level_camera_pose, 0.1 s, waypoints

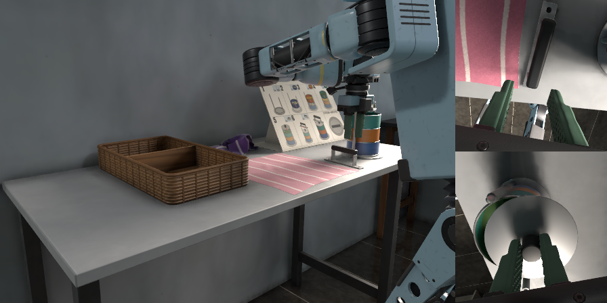R 464 120 1291, 2 100 0, -65 1 76, 21. L 388 200 1117, -1 100 0, 84 1 55, 40. Base. Camera 304, 0 22 98, 100 0 0
R616530573502600500435501576021 L597550529499600500584501555040 B500500500

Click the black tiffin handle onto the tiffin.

R618530570502600500435501576000 L594559536499600501584501555040
